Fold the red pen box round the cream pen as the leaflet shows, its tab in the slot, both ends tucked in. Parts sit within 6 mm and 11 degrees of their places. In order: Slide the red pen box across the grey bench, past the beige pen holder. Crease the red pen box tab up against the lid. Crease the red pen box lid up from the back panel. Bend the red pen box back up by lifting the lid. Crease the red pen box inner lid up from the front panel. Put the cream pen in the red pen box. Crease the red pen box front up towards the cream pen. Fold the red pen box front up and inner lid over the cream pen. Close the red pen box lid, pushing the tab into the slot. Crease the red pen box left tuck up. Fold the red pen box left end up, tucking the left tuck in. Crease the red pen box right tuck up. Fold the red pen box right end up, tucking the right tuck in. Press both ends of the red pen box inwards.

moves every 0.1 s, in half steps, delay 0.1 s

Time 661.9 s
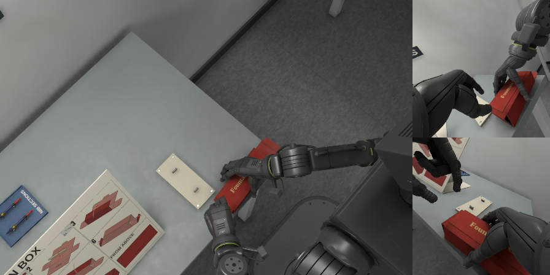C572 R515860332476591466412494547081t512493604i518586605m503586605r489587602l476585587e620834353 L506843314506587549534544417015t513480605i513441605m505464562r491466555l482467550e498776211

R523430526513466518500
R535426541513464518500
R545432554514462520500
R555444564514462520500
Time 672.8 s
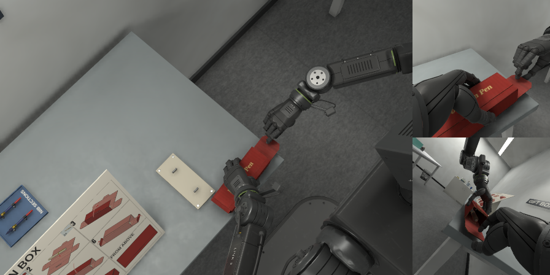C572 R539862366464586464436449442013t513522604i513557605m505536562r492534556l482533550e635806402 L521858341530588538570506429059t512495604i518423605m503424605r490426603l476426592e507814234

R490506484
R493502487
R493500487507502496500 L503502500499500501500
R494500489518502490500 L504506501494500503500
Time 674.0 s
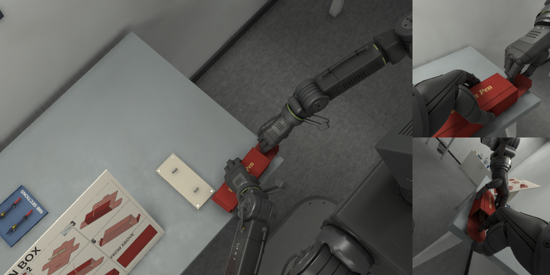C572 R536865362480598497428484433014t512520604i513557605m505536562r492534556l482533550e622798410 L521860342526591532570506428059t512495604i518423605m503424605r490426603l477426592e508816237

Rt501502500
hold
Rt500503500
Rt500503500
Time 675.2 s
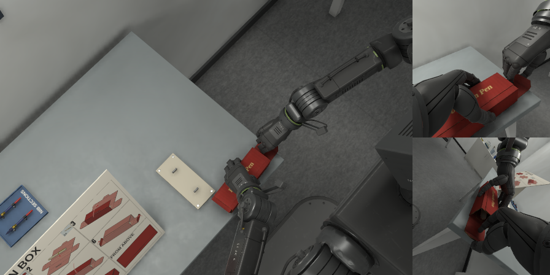C572 R536865362485599507426493433012t513522605i513556606m505536562r492534556l482533550e621800409 L521860341526591532570505428059t513495605i518423605m504424605r490426603l477426592e508816237

hold
Ri500495500
R499498496501500499500i500495500
R496496493503500497500i501495500
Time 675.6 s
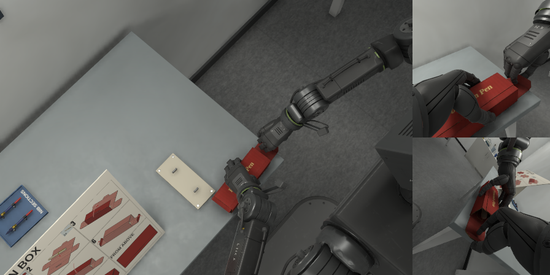C572 R537865362485599508426494433009t513521605i513549606m505537562r492534556l482533550e622800408 L521860341526591532570505428059t513495605i518423605m504424605r490426603l477426592e508816237

R494496489i501494499
R493496487t500510498i501494498r500500499
R492496486t501516496i501491496m500500497r500500498l501500498
R492498486t502520494i502489494r500500497
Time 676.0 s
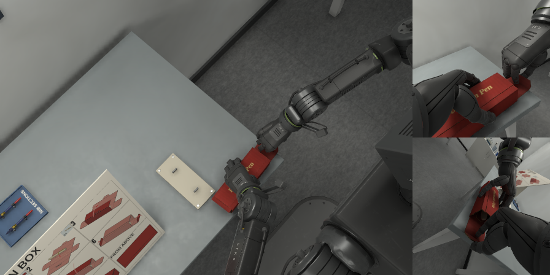C572 R536864361486599509426496433007t512520605i514543605m505537562r492534556l482533550e620801408 L521860341526591532570505428059t512495605i518423605m504424605r490426603l477426592e508816237

hold
R496500493t502514496i501494497m500500497r500500498l501500498 L503500500
Rr500500498
Rm500500497r500500498l500500498
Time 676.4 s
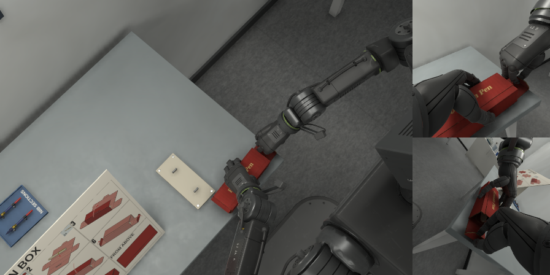C572 R535864360487599510426496433000t512527604i515537602m505537559r492534553l483533548e619801407 L521860341526591532570505428059t512495605i518423605m504424605r490426603l477426592e508816237

Rm500500497r500500498l500500498
R499498496r500500498
R501498499499498501500t502508498i501497499m500500499r500500499
R506496506496498504500t500501500i500499500m500500502r500500501l500500501
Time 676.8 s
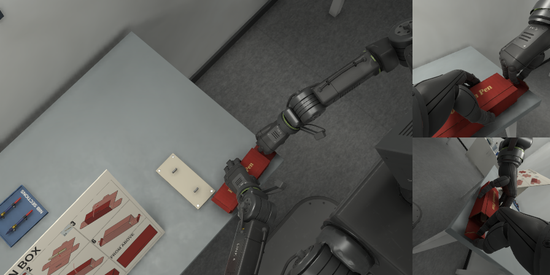C572 R535864360487599510426496433000t511527604i515537602m505537555r492533550l482533545e619801407 L521860341526591532570505429059t512495605i518423605m503424605r490426603l476426592e508816237

R511494511491498506500t500499500i500501500m500500502e516480513
R514492517490500507500t500499500e521476516
R517486520490500507500
R517478520489500506500
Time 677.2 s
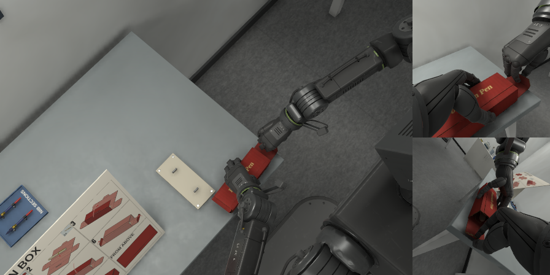C572 R536863361484599505426491433000t511526604i515539603m505537557r492533551l482533546e621799409 L521860342526591532570505428059t513495605i518423605m504424605r490426603l477427592e508816237

R520476526490500504500
R528484531493500504500
R530500530499500501500i499506501m500500502r500500501l500500501
R523518523504500499500t501502500i499508502m500500503r500500503
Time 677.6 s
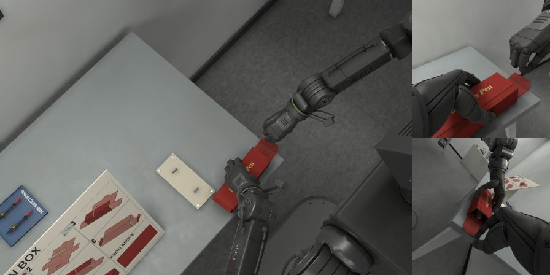C572 R540860366481598500427486434000t511526604i515539603m505537557r492533551l482533546e626794412 L521860342526591532570505428059t513495605i518423605m504424605r490426603l477427592e508816237

R513526510507500496500t501503500i498509502m500500504l500500502
R500524497507500496500r500501503
R493514490i499504501m500500502r500500501
R490502484r500500501l500500501
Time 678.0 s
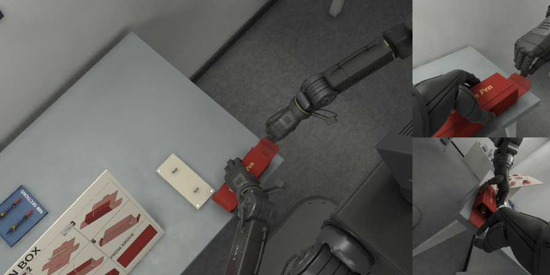C572 R542864368483598503426489433001t512528604i513548605m505537561r492534555l482533548e627794412 L521860342526591532570505428059t513495605i518423605m504424605r490426603l477427592e508816237

R490494482499500501500m500500501l500500501
R489490480496500501500i499506501
R489492480494500503500i499508502
R489498480494500503500i498509502
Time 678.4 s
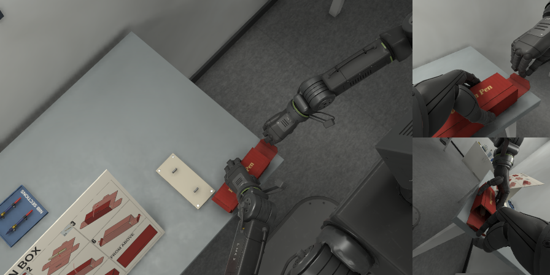C572 R540863365482598503426488433000t512529604i514546604m505537562r492533555l482533549e626795411 L521860341526591532570505428059t512495605i518423605m504424605r490426603l477427592e508816237

R489502483i499507502
R490506484497500503500
R490508484
R492510486i499504501
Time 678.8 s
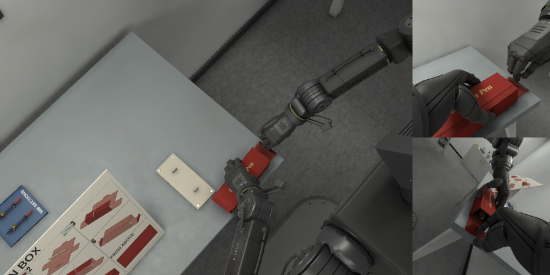C572 R538864363481598500427486434002t512529604i513550605m505537562r492533555l482533549e624797410 L521860341526591532570505428059t512495605i518423605m504424605r490426603l477427592e508816237

R493510490
hold
hold
hold
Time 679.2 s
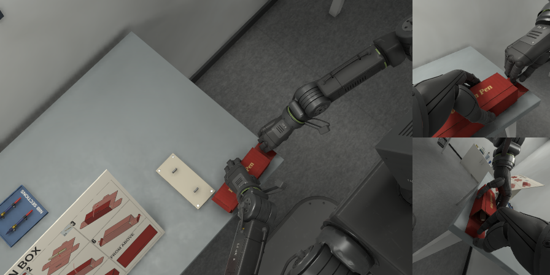C572 R537865361480598500427485434003t512529604i513551606m505537562r492533555l482533549e623798409 L521860341526591532570505428059t512495605i518423605m504424605r490426603l477427592e508816237

R507478504493500504500t500495500i499508500 Lm499503500l499501500
R513458510484500507500t500491500i499512500
R513458513475498511500t500492500i499512499 L501496499503500497500
R510474513470496515500i500503499 L500492497506500494500
R503492514469496517500i500497500 L499488496509500494500r501502499l501499500
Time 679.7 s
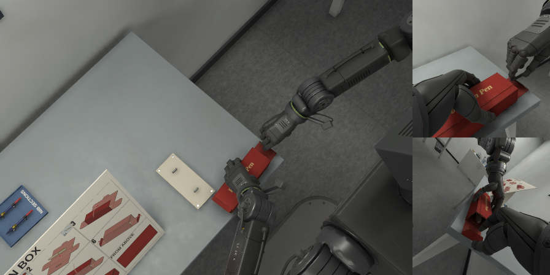C572 R538860362477597493428478434015t512522604i512562606m505537562r492533555l482533549e625794412 L521860341526591532570505428059t513495605i518423605m503424605r490426603l476427592e508816237

R497500514469498517500 L497488494510500493500
R499502510467498518500 L497486494510500493500
R501500507466496520500 L499486493510500493500
R499498501466494520500 L499486493510500493500
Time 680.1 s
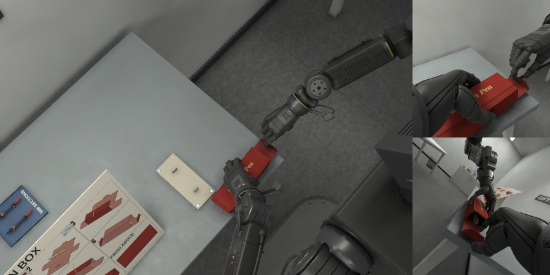C572 R538859364469592475432461438016t512520604i512560606m505537562r492533555l482533549e629796410 L521858341530588537570506429059t513495605i518423605m503424605r490426602l477426591e508815234

R496498496467490518500 L497488494510500493500
R490498490469490517500
R489496486472490517500
R486498480473492521500 L500498497501500499500
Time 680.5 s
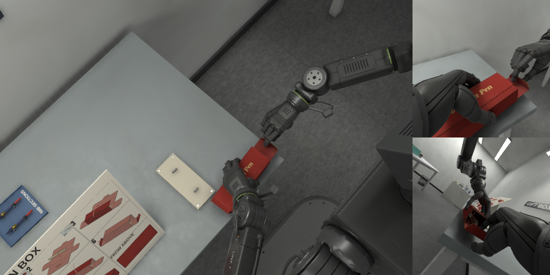C572 R537859363462582457440443445015t512520604i512559606m505537562r492533555l482533549e632806402 L521856341533585541570507429059t513495605i518423605m503424605r490426602l477426591e507813232

R486496474474494523500
R489490480476498524500e493546453
R494484489479500524500e500540455 Lt500487499r500503500l500501500
R500478494482500521500e503534458
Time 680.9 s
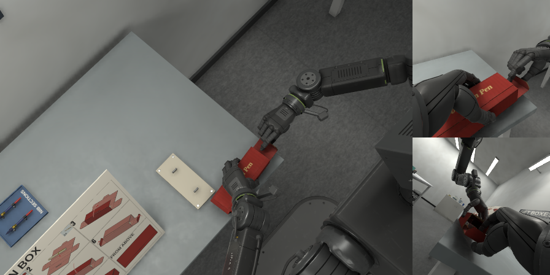C572 R534858360455569444449428452016t512520604i512559606m505537562r492533555l482533549e630814396 L520856340534584542570507429059t513495605i518423605m503424605r490426602l477426591e507813231

R500478494483500520500i500499500e502528465
R499480493486500517500e499524467
R497480492487500516500e496522470
R496484490490500513500e494520472
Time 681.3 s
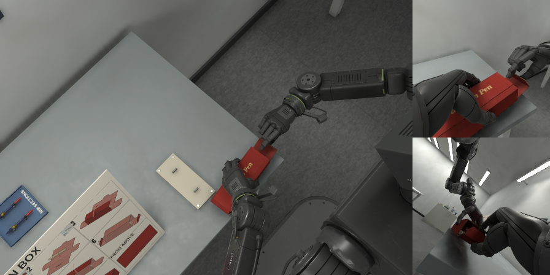C572 R534854359447557437459418460016t512519604i512559606m505537562r492533555l482533549e631819389 L521856340534584542570507429059t512495604i518423605m503424605r490426602l477427591e507813231

R496488490490500510500t500502500e493520473
R496492490491500508500t501502500e492518477
R497494492t501503500e493514479
Re494510486
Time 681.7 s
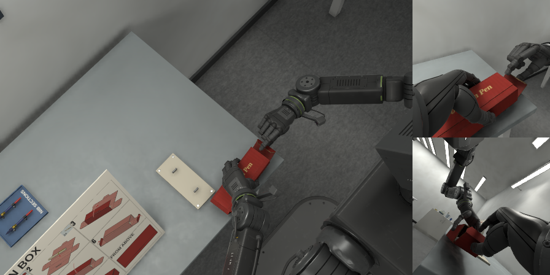C572 R533852357444550434464413465016t512519604i512559606m505537562r492533555l482533549e630822385 L520856340534584542570507429059t512495604i518423605m503424605r490426602l477427591e507813231

R500498497499500501500
L503500500
R501498499
hold
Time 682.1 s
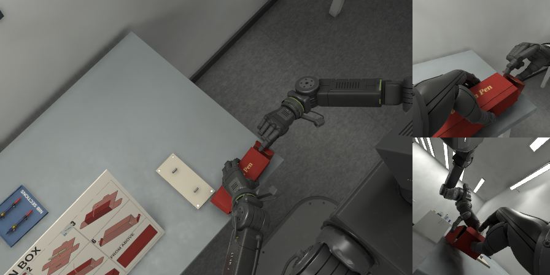C572 R532851357443548433465412467015t513520604i512559606m505537562r492533555l482533549e630823383 L520856340534584542570507429059t512495604i518423605m503424605r490426602l477427591e507813231

hold
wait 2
L503500500
hold
hold
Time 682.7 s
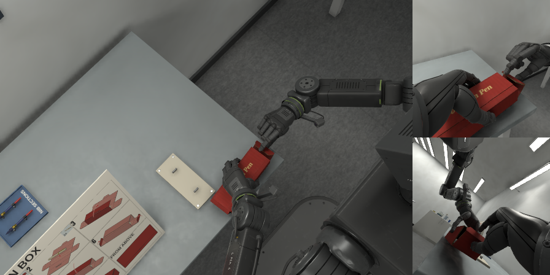C572 R532851357443548433465412467015t513520605i512559606m505537562r492533555l482533549e630823383 L521856340534584542570507429059t512495604i518423605m503424605r490426602l477427591e507813232

hold
L501500499
Rt500498500i502497501
Rt500501500i502497500
Rt500502500i502496500
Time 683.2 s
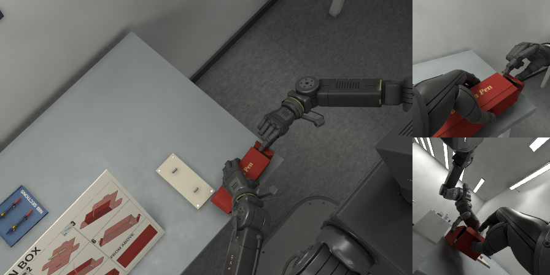C572 R532851357443548433465412467015t513520605i513558606m505537562r492533555l482533549e630823383 L521856340534584542570507429059t512495604i518423605m503424605r490426602l477427591e507813232

Rt500504500i502494499 Li500508501m501503500r499503500
Rt501505500
Rt501505499i502495499
Ri501495499
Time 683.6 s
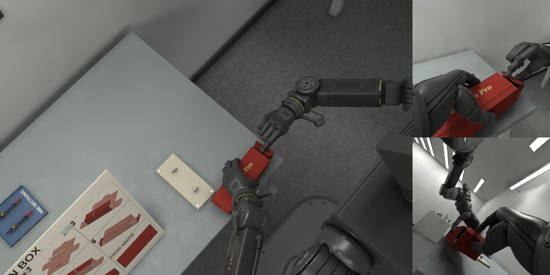C572 R532851357443548433465412467011t513521605i516552606m505537562r492533555l482533549e630823383 L521856340534584542570507429059t512495604i518423605m503424605r489426602l477427591e507813232

Ri501495499
Rt500501499i501496499
Rt500498500i501495499
Rt499496500
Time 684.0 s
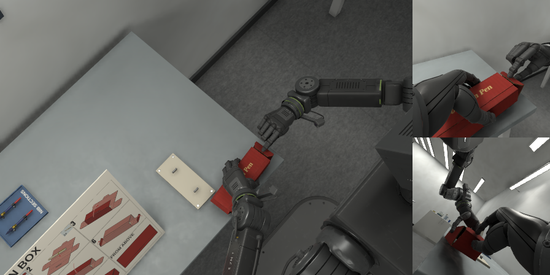C572 R532851357443548433465412467006t513523604i517547605m505537562r492533555l482533549e630823383 L521856340534584542570507429059t512495604i518423606m503424605r489426602l477427591e507813232

Rt499495500i501496499
Ri500495498
Rt500500501i500495498
Rt500506500i499495498
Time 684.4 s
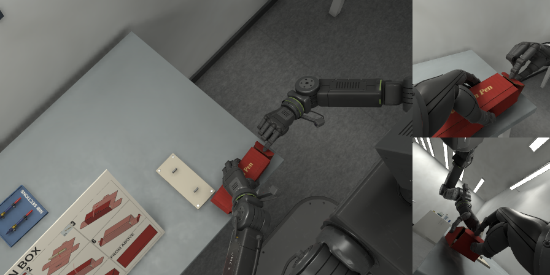C572 R532851357443548433465412467009t512518604i518542603m505537562r492533555l482533549e630823383 L521856340534584542570507429059t512495604i518423606m503424605r489426602l477427591e507813232

Rt500506500
Rt500506500i499499500
Rt501506500i500502501
Rt501504500i500504501
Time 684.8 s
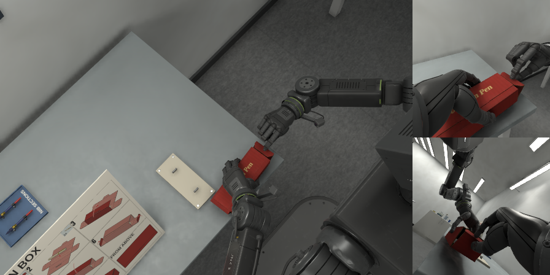C572 R532851357443548433465412467004t512521605i517539602m505537562r492533555l482533549e630823383 L521856340534584542570507429059t512495604i518423606m503424605r489426602l477427591e507813232

Rt501501500
Rt500497500i500503500
Rt499493501i500501500
Rt499491500i500499500
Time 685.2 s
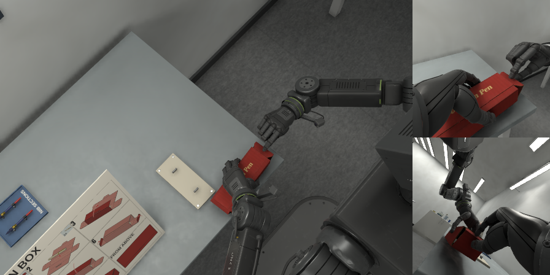C572 R532851357443548433465412467005t513522605i517543603m505537562r492533555l482533549e630823383 L521856340534584542570507429059t512495604i518423606m503424605r489426602l477427591e507813232

Rt499491500i500498500
Rt500497500i500498500
Rt501504499i500497499
Rt501507499
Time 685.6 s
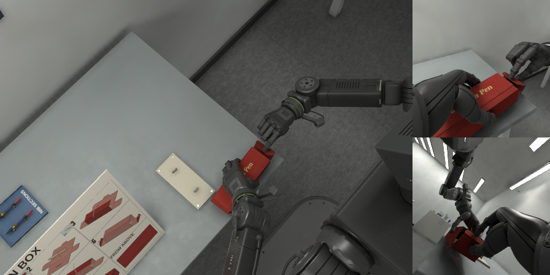C572 R532851357443548433465412467014t512513605i517542603m505537562r492533555l482533549e630823383 L521856340534584542570507429059t512495604i518423606m503424605r489426602l477427591e507813232

Rt501508499
Rt502511499
R501500499t502511499
R501502499t502510498i500501500 L503500500499500501500
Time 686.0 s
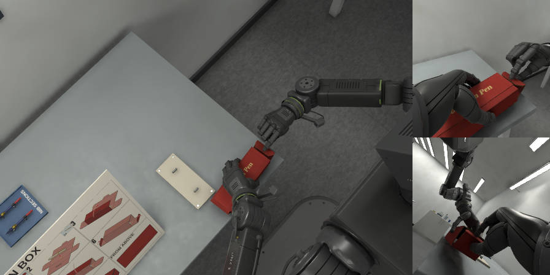C572 R532851357443548433465412467007t513519605i517541603m505537562r492533555l482533549e630823383 L521856340534584542570507429059t512495604i518423606m503424605r489426602l477427591e507813232

R501506501503500497500t501508499 L503504500497500503500
R501510501504500496500t501505499 L504506501496500504500
R501514501504500493500t500500501i500498499 L503508503493500504500
R501516499506500492500 L504508504491500506500t502486499r501503501
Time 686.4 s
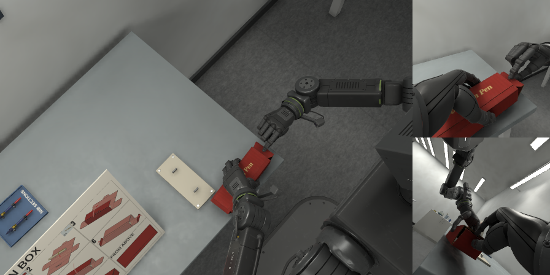C572 R532852357444549434464413466003t514525604i518543603m505537562r492533555l482533549e630823383 L521857341533585541570507429059t512495604i518423606m503424605r489426602l477427591e508813232

R500516497506500492500 L504508504490500507500
R499516496506500492500 L506508503491500508500
R499512496504500493500 L506506503493500507500m500502500r500502500
R500508497
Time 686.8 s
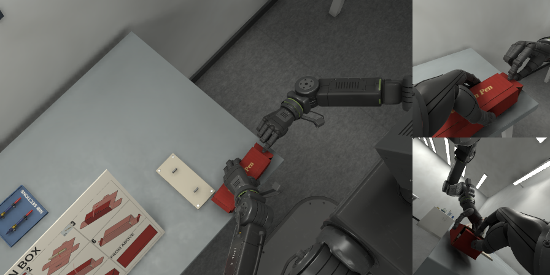C572 R532855357446554435460416463004t513523605i518542603m505537562r492533555l482533549e629823384 L521859341530588536570506429059t513496604i518423606m503424605r490427603l477427591e508815234

hold
hold
hold
R500498497499500501500
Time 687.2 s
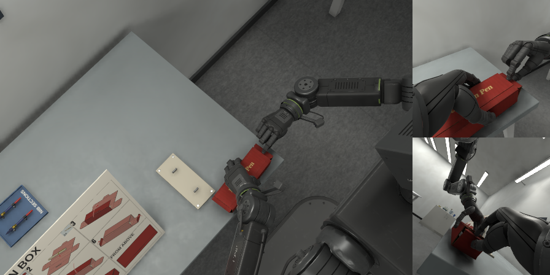C572 R532856357447556436459417462004t513523605i518542603m505537562r492533555l482533549e629823384 L521859341528590535570506429059t513495604i518423606m503424606r490426603l477427591e508816235

R499496496497500503500
R497496494
R497496494 Lt500486499
R497496494 L501500499499500501500
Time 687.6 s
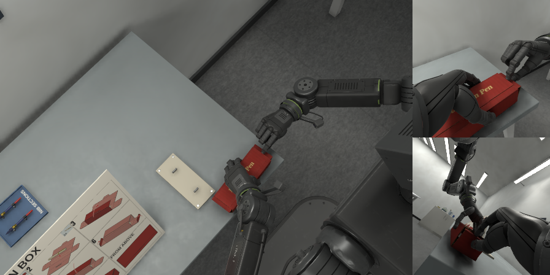C572 R532856356447554435459416463004t513523605i518542603m505537562r492533555l482533549e629823383 L521859341528590535570506429059t513495604i518423606m503424606r490426603l477427591e508816235

L503502500
R499498496t500496499i500499500
hold
Rt500497498
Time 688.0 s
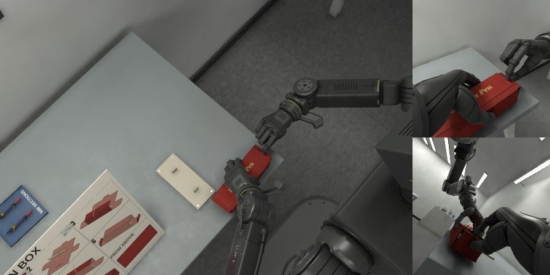C572 R531856356447554435459416463006t513520605i518541603m505537562r492533555l482533549e629823383 L521859341528590534570506429059t512495604i518423606m503424606r490426603l477427591e509816236

Rt499497499i499502501
Ri499504502
Rt500501500i500505502
Rt500503501i495522503
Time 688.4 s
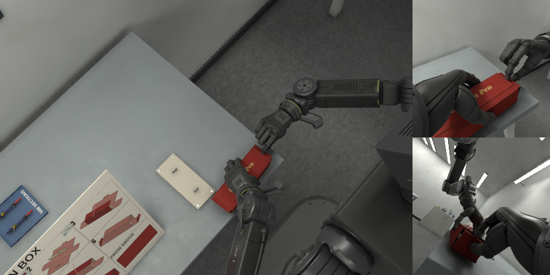C572 R531856356447554435459416463008t513517604i517540602m505537562r492533555l482533549e628823383 L521860341528590534570506429059t512495604i518423606m503424606r490426603l477427591e509816236

R500498497501500499500i493526503 L501500499499500501500
R500496497i492528502 L503502500
R499494496500500500500i493526502 L504506501497500500500
R500494497i499505500 L501506501496500501500
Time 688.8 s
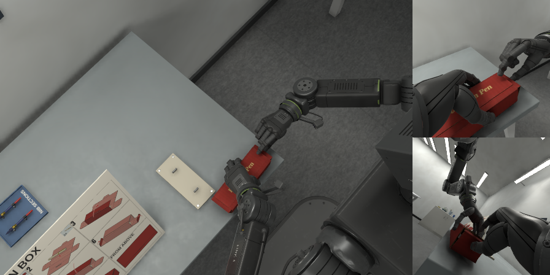C572 R531855356447555435459417463019t513519605i511564605m505537562r492533555l482533549e629823383 L522860341527590534570506429059t512495604i518423606m503424605r490426603l477427591e509816236

R500494497499500501500i501493500 L503504500
R500494497i502490500 L503504500
R497494494499500499500t501505499
R496496493500500497500t501507498i501496500
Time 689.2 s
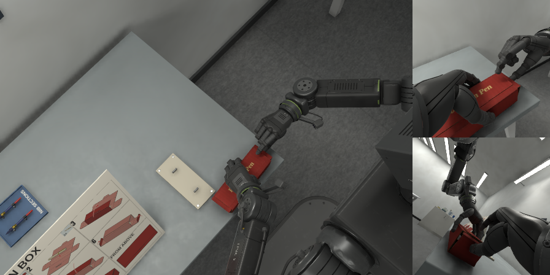C572 R531855355447554435459416463021t512515605i512561605m505537562r492533555l482533549e629823383 L522860342526591532570505428059t512495604i518423606m503424605r490426603l477427591e509817237

R494498491503500497500t501508498
R494500491504500496500t501510498
R494500489504500496500t501511498
R494500489t502512498
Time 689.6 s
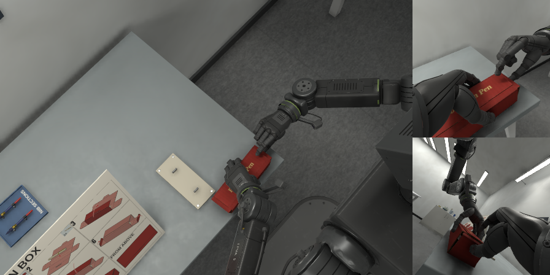C572 R530855355448557436457418462020t512515605i513559605m505537562r492533555l482533549e628823384 L521860341526591532570505429059t512495604i518423606m503424605r490426603l477427591e509817237

R496500490501500499500t502513498
Rt502514498 Lt503486500m500503500r501502500
Rt502514498
Rt502515498
Rt502516498
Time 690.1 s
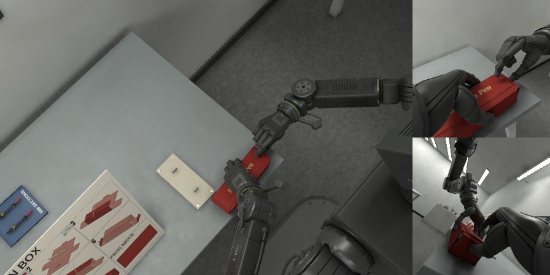C572 R530855354449558437456419461019t512516604i513559605m505537562r492533555l482533549e628823384 L521860341526591532570505429059t511496604i518423605m503424605r490426602l477427591e509816237

R499498496500500500500t502516498 Lt503489500i500506500m500502500
R507492504501500499500t502516497 Lt501496500i500502500m500501500r500501500
R514486514503504494500t502516497e520484523 Lt500501500i500499500m500499500r500499500l500499500
R516484516506514489500t501515497 L504504501t500501500i500499500m500498500r500498500l500498500
R514484511504528482500 Lt500502500i500498500m500498500r500498500l500498500
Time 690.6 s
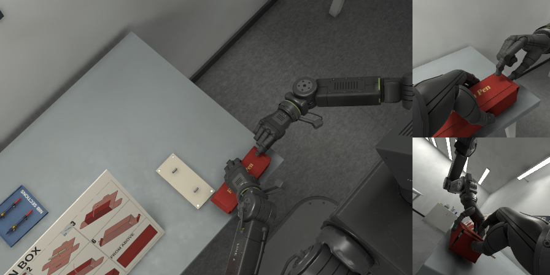C572 R530855355449559437455420461014t513521604i513559605m505537562r492533555l482533549e630822385 L521860341526591532570505429060t511496604i517423605m503424605r490426602l477427591e509817237

R514484506504536479500t499500500 Lt500502500i500497500m500497500r500497500
R514484503503542477500t499490502 L500494497500500503500t500507500i500494500m500494500r500494500l501497499
R513482501503542477500t499488502 L496472493500500508500t501510500i500493500m500491500r500490500l500490496e490492499
R511484503503542477500 L489448486499498516500t501508500i500497500m501494500l500491496e486484494
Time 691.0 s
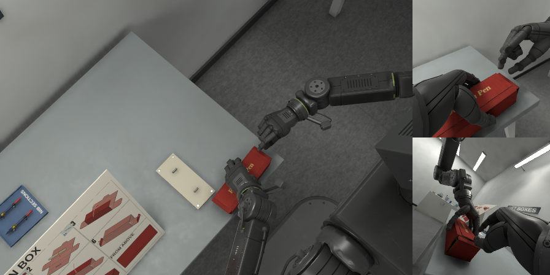C572 R533852357447567449439427468006t513530603i513559605m505537562r492533555l482533549e639818388 L522860342526591532570505428069t511500604i517418605m503420605r490422603l477424591e509817237

R510484501503542477500t500495501 L475424466499498521500t501503500i500499500e475468477
R510482501504542479500 L459416445499496524500t501500500l500498499e466446455
R510480501504542479500 L444428421499496524500
R510478504504542479500 L432448404499496524500
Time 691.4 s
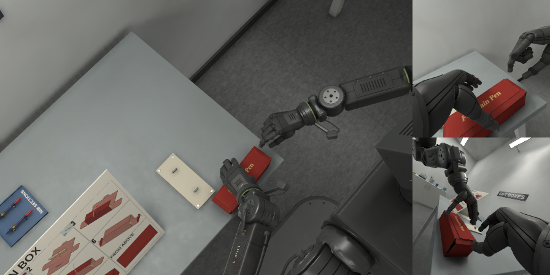C572 R534850358446575463424437483015t513520605i513559605m505537562r492533555l482533549e644810395 L518850337516593532570512429081t512508604i517414605m504414605r490414603l476415587e505812233

R511482509504544476500e459432566 L427474392497498525500
R513486507503544475500e466458539 L427490392497498525500
R514488506504542473500e472480520 L440500408497496525500
R513488504506542475500e470494510 L456504431499496524500
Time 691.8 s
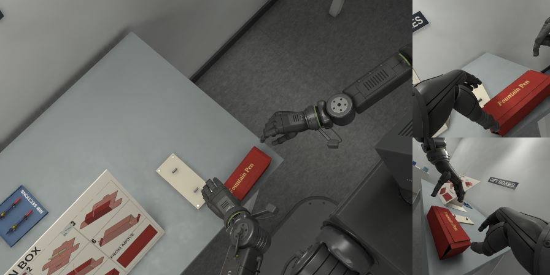C572 R535847359448582478415447503015t513520605i513559605m505537562r492533555l482533549e637798407 L505844320502595531569521431081t512508604i517414605m504414605r490414603l476414587e500794218

R510488504506542475500e469508503 L476506459
R508490503506542475500
R507490501503542475500 L497500494499500504500
R507490501504540476500e449522494
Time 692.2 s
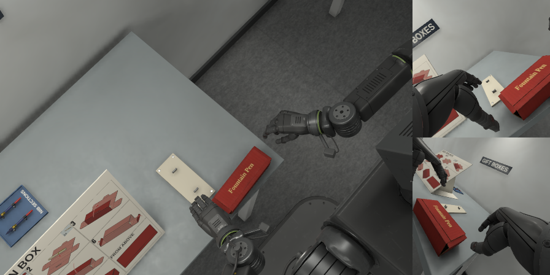C572 R537845361457590491411460523015t513520605i513559605m505537562r492533555l482533549e632798408 L499845312492595530568527432081t512508604i517414605m504414605r490414603l476414587e499784213

R506492500503528483500e456512498 L501498499
hold
hold
hold
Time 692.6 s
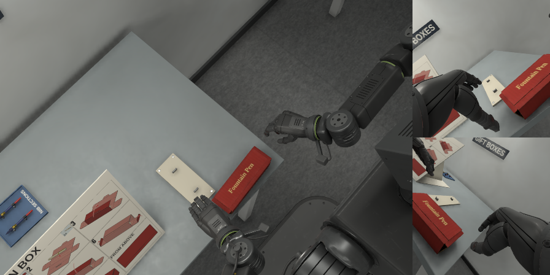C572 R538844361466594500413469538015t513520605i513559605m505537562r492533555l482533549e626801407 L499845311491595530567528431081t512508604i517414605m504414605r490414603l476414587e499784213

hold
R497508497501504499500t500504500i500498500 L504508501497498500500t500495501i500503500m500502500r500502500l500502501
R494518494503508497500t500506500i500496500 L506518503496498501500t500490501i500508500m500508500r500507500l500506503
R490530490503510494500i500496500 L507530504496496501500t500487500i500512500m500511500r500511500l500509504
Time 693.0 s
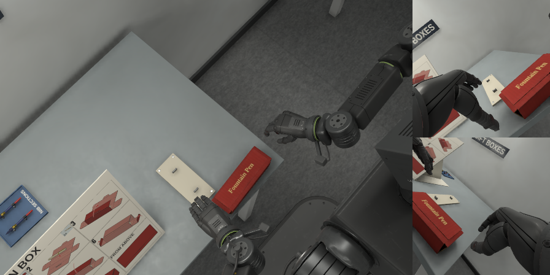C572 R538845361467594501413469539013t513522605i513558605m505537562r492533555l482533549e625801407 L499845311491595529567527431077t512505604i517416606m504415605r490415603l477416588e499785213

R490538490503510494500i500496500 L507536504494496503500t500489500i500511500m500511500r500511500l500509503
R490542490501510493500t500504499i500496499 L508540503494496503500t500491500i500511500m500512500r500511500l500510502
R493544487503510494500t500501500i500499500e489540466 L511542503494496503500t500489500i500511500m500512500r500511500l500511501
R496546487503512494500t500504499i500497499e500548458 L511544503494496503500t500488500i500511500m500512500r500511500l500513500
